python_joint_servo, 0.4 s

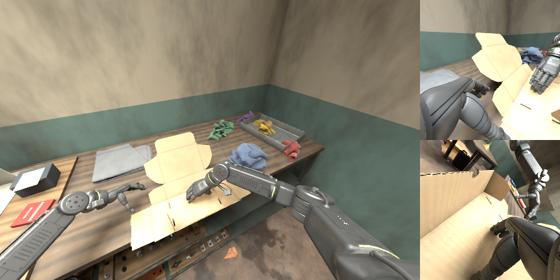R joints 49 33 -66 87 83 -56 -66, 509 -54 812, 23 5 -97, -17 98 1, 81, tips 12 -9 102, 18 90 104, 3 89 105, -11 90 102, -24 88 86. L joints 26 50 -33 92 95 -47 -1, 522 198 872, -15 -63 -77, -94 33 -8, 81, tips 13 11 103, 18 -89 104, 3 -90 105, -10 -90 102, -24 -88 86. Torso joints 727. Base. Head -13 36. Camera 135 -18 1413, 79 -18 -59, -22 -97 0
right.servo_j([0.853, 0.574, -1.153, 1.511, 1.456, -0.973, -1.158])
right.gripper.move(0.081)
right.move_thumb(0.012, -0.009, 0.102)
right.move_index(0.018, 0.090, 0.104)
right.move_middle(0.003, 0.089, 0.105)
right.move_ring(-0.011, 0.090, 0.102)
right.move_little(-0.024, 0.088, 0.086)
left.servo_j([0.446, 0.875, -0.582, 1.607, 1.655, -0.825, -0.014])
left.gripper.move(0.081)
left.move_thumb(0.013, 0.011, 0.103)
left.move_index(0.018, -0.089, 0.104)
left.move_middle(0.003, -0.090, 0.105)
left.move_ring(-0.010, -0.090, 0.102)
left.move_little(-0.024, -0.088, 0.086)
torso.move(0.727)
base.move(0.000, 0.000, 0.000)
head.move(-0.225, 0.629)

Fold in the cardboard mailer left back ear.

right.servo_j([0.837, 0.572, -1.150, 1.489, 1.469, -0.957, -1.202])
right.gripper.move(0.071)
right.move_thumb(0.012, -0.006, 0.103)
right.move_index(0.018, 0.089, 0.104)
right.move_middle(0.005, 0.083, 0.107)
left.servo_j([0.715, 0.630, -0.621, 1.033, 1.863, -1.209, -0.173])
left.move_thumb(0.013, 0.010, 0.103)
